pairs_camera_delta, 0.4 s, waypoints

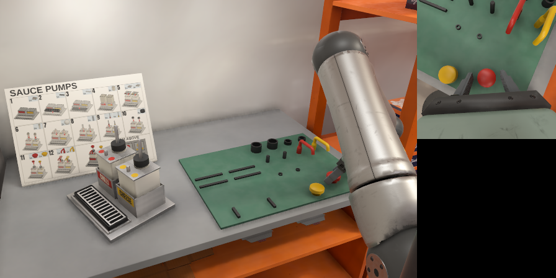R 380 109 1097, -39 61 69, 62 -38 69, 62. Camera 1458, -1 -88 -48

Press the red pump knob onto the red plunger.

position x=+0 y=-1 z=+0 rotation rx=+0.1 ry=-0.5 rz=-0.4 grip=-33
